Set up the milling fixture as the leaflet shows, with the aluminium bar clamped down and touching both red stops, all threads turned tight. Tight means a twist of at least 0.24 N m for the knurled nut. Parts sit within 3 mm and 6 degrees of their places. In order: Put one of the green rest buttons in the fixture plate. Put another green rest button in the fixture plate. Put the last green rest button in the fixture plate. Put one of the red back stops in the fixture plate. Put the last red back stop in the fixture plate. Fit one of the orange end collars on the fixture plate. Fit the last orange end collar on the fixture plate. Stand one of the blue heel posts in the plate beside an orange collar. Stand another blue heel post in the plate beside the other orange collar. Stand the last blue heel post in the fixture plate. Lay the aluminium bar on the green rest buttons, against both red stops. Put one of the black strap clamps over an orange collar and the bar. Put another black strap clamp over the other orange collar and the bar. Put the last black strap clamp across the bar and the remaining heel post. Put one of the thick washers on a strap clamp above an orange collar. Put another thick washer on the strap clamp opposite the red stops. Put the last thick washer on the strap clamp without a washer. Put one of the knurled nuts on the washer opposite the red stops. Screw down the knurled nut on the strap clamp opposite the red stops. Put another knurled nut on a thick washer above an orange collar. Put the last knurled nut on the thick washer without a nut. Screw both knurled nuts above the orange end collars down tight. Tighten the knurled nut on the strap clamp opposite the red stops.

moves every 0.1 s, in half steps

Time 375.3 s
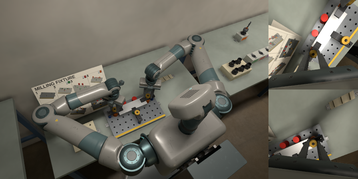C556 R532761412500600500599500489033e599689463 L478761385500600500592500461033e408693339

hold
hold
R502498499500506500500
hold
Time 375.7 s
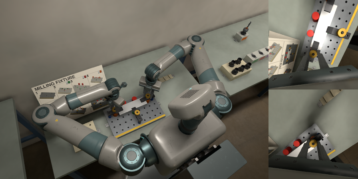C556 R532761412500600500594500465033e599690463 L478761385500600500580500440033e408693338

hold
hold
R502498499500500500510 L502498499500500500510
R502498499500500500508 L502498499500500500508
hold
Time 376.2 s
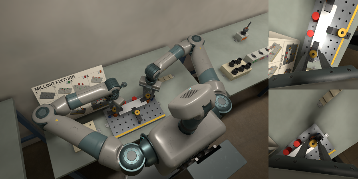C556 R532761412500600500594500465041e599690463 L478760385500600500580500440041e408693339

hold
R501500497500476500500 L502500499500476500500
R501500497500430500500e501498502 L502500499500432500500e501496502
R501500497500388500500 L502498499500388500500
R502498499500364500500 L502498499500364500500
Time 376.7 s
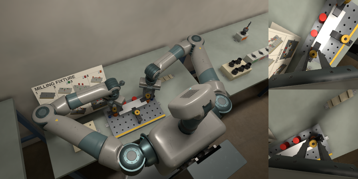C556 R532761412500600500600500494041e599689463 L478761385500600500594500465041e408692339

R502498499500356500500e500496500 L503498498500356500500
R502498499500352500500 L501498497500354500500
R502498499500352500500 L501498497501352502500
R501498497500352500500 L501498497501352502500
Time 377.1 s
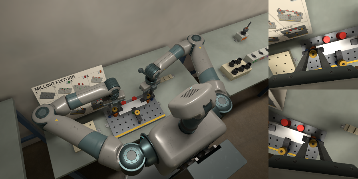C556 R532761412500600500573500569041e599689463 L478761385500600500590500544041e408693338

R501498497500352500500e503498501 L502498499500352500500
R502498499500352500500 L502498499500352500500e500506500
R502498499500352500500 L502498499500352500500
R502496499500352500500 L502498499500352500500
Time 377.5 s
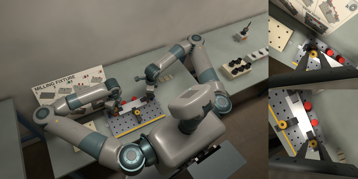C556 R532761412500600500498500600041e599688463 L478760385500600500527500596041e408694338

R502500499500352500500e503498501 L502500499500352500500
R502500499500352500500 L502500499500352500500
R502498499500352500500 L502498499500352500500e501500502
R501498497499352498500 L502498499500352500500
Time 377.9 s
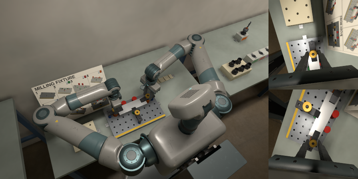C556 R532761412500600501424500566041e599688463 L479761385500600500447500585041e408695338

R501498497499352498500 L502498499500352500500
R501500497499352498500e501498502 L502498499500352500500
R502500499500352500500 L502498499500352500500
R502498499500352500500 L502498499500352500500e501504502
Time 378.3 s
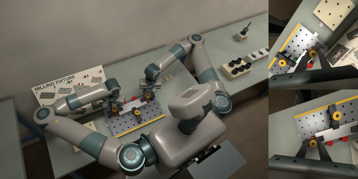C556 R532761412500600500401500488041e599687463 L479761385500600500402500518041e408695339

R502498499500352500500 L503498498500352500500
R502498499500352500500 L502498499500352500500
R502500499500352500500 L501500497500352500500e500502500
R502498499500352500500e503498501 L502498499500352500500
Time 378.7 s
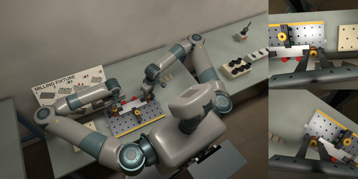C556 R532761412500600500442500418041e599687463 L479761385500600500421500439041e408696339

R502498499500352500500 L501498497502352499500
R501498497500352500500 L502498499502352499500
R501498497500378500500 L501498497502376499500
R501498497500422500500e500494500 L502498499500422500500
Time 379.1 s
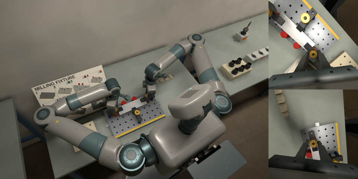C556 R532761412500600500519500402041e599687463 L479761385500600500490500401041e408696338

R502498499 L502498499500464500500
hold
R502498499500498500460 L502498499500498500460
hold
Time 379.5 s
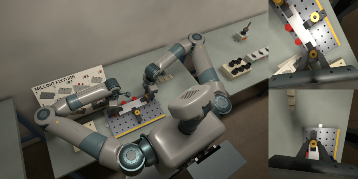C556 R532761411500600500535500406033e599686463 L479761385500600500506500400033e408697339

hold
hold
R502498499500524500500 L502498499500524500500
R502498499500566500500 L502498499500566500500e500492500
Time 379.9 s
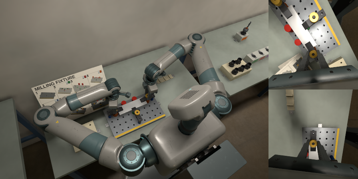C556 R532761411500600500529500404033e599686463 L479761385500600500500500400033e408697339

R502498499500606500500 L502498499500606500500
R502498499500630500500 L502498499500630500500
R502498499502638499500 L502498499500638500500
R502498499502642499500 L502498499500640500500
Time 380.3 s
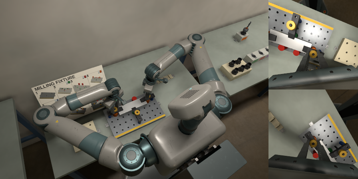C556 R532761411500600500460500408033e599687463 L479761385500600500435500424033e408696338

R502498499502642499500e498502501 L502498499500642500500
R502498499500642500500 L502498499500642500500
R502500499500642500500 L503498501500642500500
R502500499500642500500e499500498 L503498501500642500500
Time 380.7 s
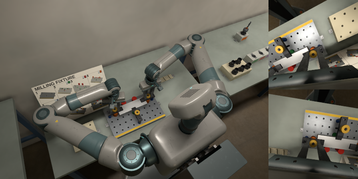C556 R532761411500600500406500465033e599688463 L478761385500600500400500493033e408695338

R502498499502642499500 L503498501500642500500
R502498499502642499500 L503498501500642500500e497494499
R502498499502642499500 L503498501500642500500
R502498499500642500500 L503498501500642500500
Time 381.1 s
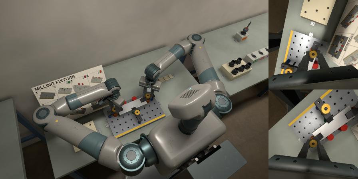C556 R532761411500600500410500543033e599687463 L478761385500600500426500567033e408694339

R502498499500642500500 L503498501500642500500
R502498499500642500500e503502501 L503498501500642500500
R502498499500642500500 L503498501500642500500
R502498499500642500500 L503498501500642500500e501496502
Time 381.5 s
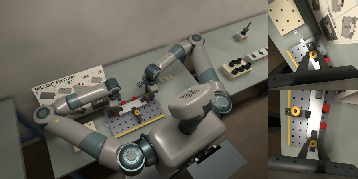C556 R532761411500600500468500595033e599688463 L478761385500600500496500600033e408694339

R502498499500642500500 L504498499500642500500
R502498499500642500500 L504498499500642500500
R502498499502642499500 L503498498500642500500
R502498499502642499500e497504499 L503498498500642500500
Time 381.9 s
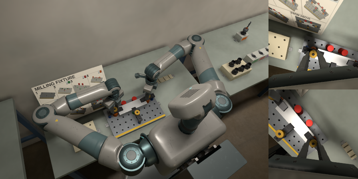C556 R532761411500600499545500589033e599689463 L478761385500600500569500572033e408693339

R502498499502642499500 L503498498500642500500
R502498499503642501500 L503498498500642500500e500496500
R502498499503636501500 L503498498500636500500
R502498499502624499500e497496499 L503498498500626500500
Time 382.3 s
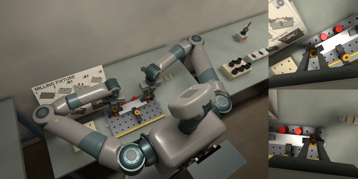C556 R532761411500600500592500540033e599689463 L478761385500600500599500512033e408693338

R502498499500604500500 L502498499500606500500
R502498499500580500500 L502498499500582500500
R502498499500554500500 L502498499500554500500
hold
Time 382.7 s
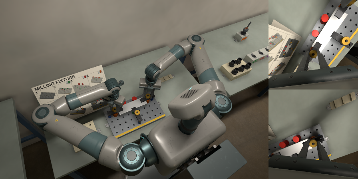C556 R532761412500600500599500489033e599689463 L479761385500600500592500460033e408693338

R502498499500514500500
hold
hold
hold
R502498499500502500511 L502498499500502500511
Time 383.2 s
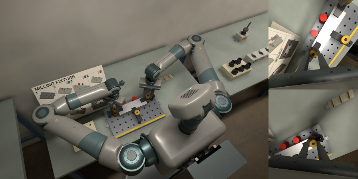C556 R532761412500600500599500486033e599689463 L479761385500600500591500458033e408693338

hold
hold
hold
R501492497 L502492499
R501480497 L501480497
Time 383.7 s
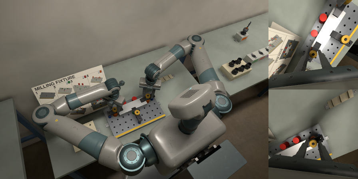C556 R532761412500600500599500486044e599689463 L479761385500600500591500457044e408693338

R501456497500500500511 L501456497500500500511
R502426499 L502424496
R502398499500500500532 L502396499500500500525
R502378499 L502376499e508416502
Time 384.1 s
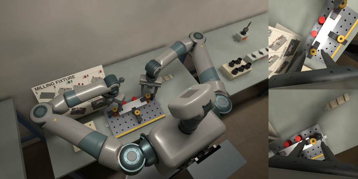C556 R532751412500600500599500486080e599683463 L478751385500600500591500457081e408686338

R503380498 L502378499
R503396498 L503394498
R501432497 L502430496
R501472497 L502470499
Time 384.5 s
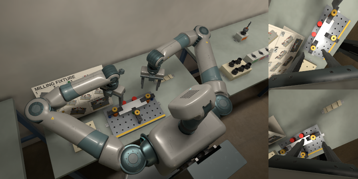C556 R532734412500600500599500485080e600671461 L479733385500600501590500457080e409674338

R501498497e499492498 L502500499
R502508499 L502508499
R502506499 L502506499
hold
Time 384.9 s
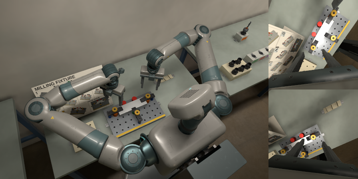C556 R532734412500600500599500486080e600670461 L479733385500600500590500457080e409675338

hold
hold
hold
R494504487500498500500 L488504493500496500500
R486508471500490500488 L474510486500486500489
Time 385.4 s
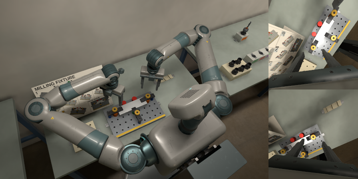C556 R532734411500600500599500486080e600670461 L478734385500600500591500458080e408675337

R469516443500464500500 L446516473500460500500
R455522419500434500474 L423522465500430500490
R447526403500406500500 L407526459500404500500e464518396
R444528398500390500495 L404528458500392500500e468514391
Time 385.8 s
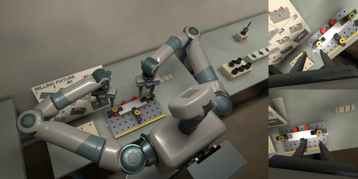C556 R524738399501600500597499523049e586673459 L466738379501600500600499496060e403678325

R445532397500382500500 L414532461501398502500
R448538400498384501500 L430534467501416502500
R456548416499404503500 L453534476499442503500
R468556435498430501500 L472532487498466501500
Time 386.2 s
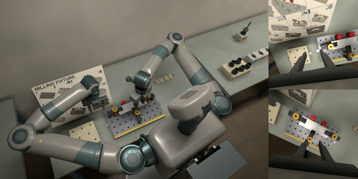C556 R516745383501600500566499575049e565679454 L454744374500600500591500541060e400681311

R482552462499458503500 L488524493
R494542480 L497514499
R500526493
R502514496
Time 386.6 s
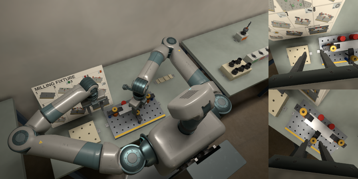C556 R514752380500600500556500583049e559685451 L453746374500600500590500544060e399683309

R502506499
hold
hold
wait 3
R504498499 L504498499
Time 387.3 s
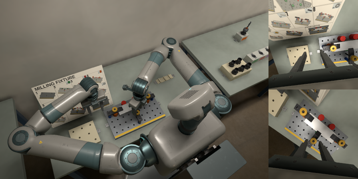C556 R514752380500600500556500583049e559686451 L453746374500600500590500544060e399683309

hold
hold
R504514499 L504498499
R503530501
R503544501
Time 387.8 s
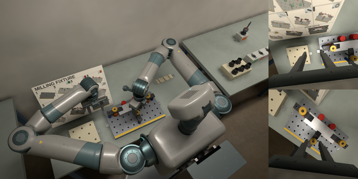C556 R514755380500600500556500583049e559687451 L453746374500600500590500544060e399683309

R503544501
R503534501
R504520499500500500500
hold
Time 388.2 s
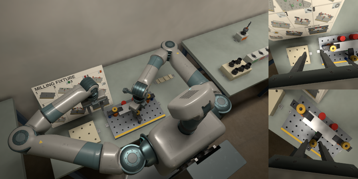C556 R514761380500600500556500583049e559692452 L453746374500600500590500544060e399683309

hold
hold
R502500499500500500460
R502498499500500500460
R502498499500500500460
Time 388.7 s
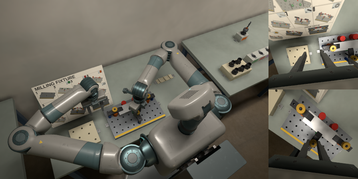C556 R514761380500600500556500583033e559693452 L453746374500600500590500544060e399683309

R503498501500500500490
R503498501500500500490
R503498501500500500490
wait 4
R503498501500518500500
R503498501500532500500
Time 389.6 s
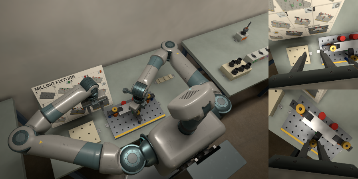C556 R514761380500600500559500581033e559693452 L453746374500600500590500544060e399683309

R503498501500534500500
hold
hold
hold
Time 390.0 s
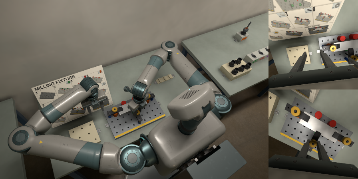C556 R514761380500600499568500573033e559693452 L453746374500600500590500544060e399683309

hold
R504498499503516501500e498490501
R504498499503526501500
R504498499500526500500
R503498501500516500500
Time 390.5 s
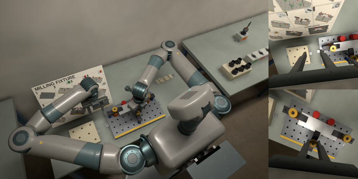C556 R514761380500600500575500566033e559692452 L453746374500600500590500544060e399683309

hold
hold
hold
R503498501500514500500
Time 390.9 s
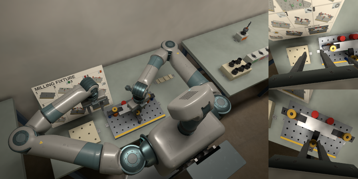C556 R514761380500600500577500564033e559692452 L453746374500600500590500544060e399683309

R503498501500526500500
R503498501500526500500
hold
hold
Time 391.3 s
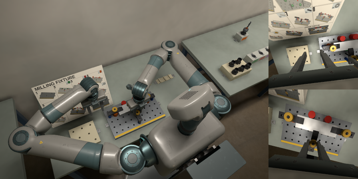C556 R514761380500600500584500555033e559692452 L453746374500600500590500544060e399683309

hold
hold
R503498498502516499500
R503498498502526499500
R503500498500526500500
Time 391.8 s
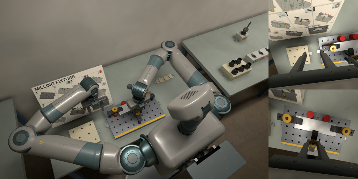C556 R514761380500600500588500548033e559692452 L453746374500600500590500544060e399683309

hold
hold
hold
hold
R503500501500516500500
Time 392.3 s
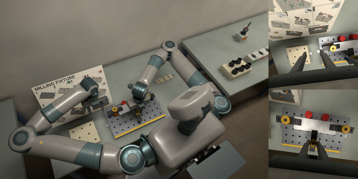C556 R514761380500600500590500544033e559692452 L453746374500600500590500544060e399683309

R503500501500528500500
R503500501500528500500
hold
hold
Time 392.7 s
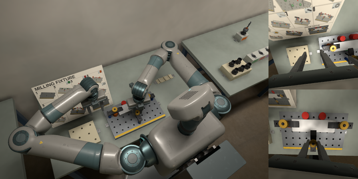C556 R514761380500600499594500533033e559693452 L453746374500600500590500544060e399683309

hold
hold
R502498499501514502500
R502498499501526502500
R502498499500526500500
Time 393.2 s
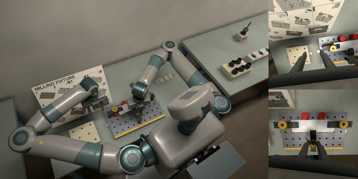C556 R514761380500600500596500527033e559693452 L453746374500600500590500544060e399683309

hold
hold
hold
hold
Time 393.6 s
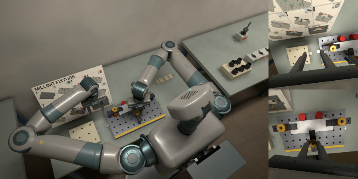C556 R514761380500600500598500521033e559693452 L453746374500600500590500544060e399683309

R502498499501514502500
R502498499501526502500
R502498499501526502500
R502498499500516500500
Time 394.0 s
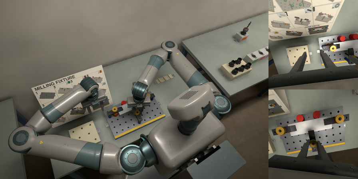C556 R514761380500600500599500511033e559693452 L453746374500600500590500544060e399683309

hold
hold
R503498501500516500500
R503498501500528500500
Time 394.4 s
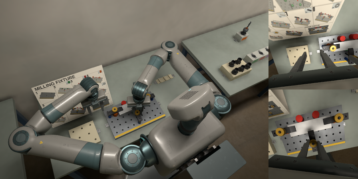C556 R514761380500600500600500506033e559693452 L453746374500600500590500544060e399683309

R502498499500528500500
hold
hold
hold
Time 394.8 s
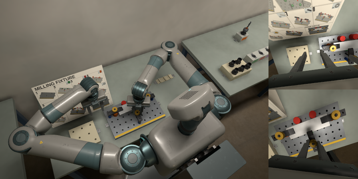C556 R514761380500600500600500497033e559693452 L453746374500600500590500544060e399683309

hold
R502498499500502500510
hold
hold
hold
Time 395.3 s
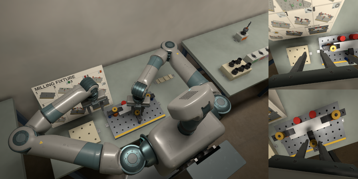C556 R514761380500600500600500496043e559693451 L453746374500600500590500544060e399683309

R504492499
R504480499
R504456499500500500512
R502426499
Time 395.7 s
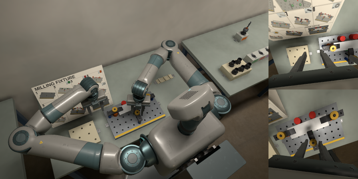C556 R514757380500600500600500496055e559691452 L453746374500600500590500544060e399683309

R502398499500500500533e507420500
R502378499e506408494
R503380498e511410495
R503398498e511428495
